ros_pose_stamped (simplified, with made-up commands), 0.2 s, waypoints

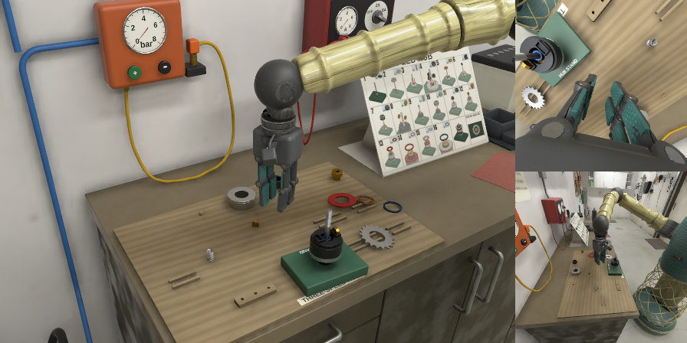R 715 -201 130, -1 0 -100, 99 13 -1, 27. Camera 251 450 654, 53 -68 -51, -78 -62 1
pose: {position: {x: 0.7155, y: -0.2013, z: 0.1299}, orientation: {x: -0.659, y: -0.752, z: 0.004, w: 0.004}}
gripper: {position: 0.0272}

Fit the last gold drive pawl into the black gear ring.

pose: {position: {x: 0.7466, y: -0.2022, z: 0.0975}, orientation: {x: -0.605, y: -0.796, z: 0.001, w: 0.002}}
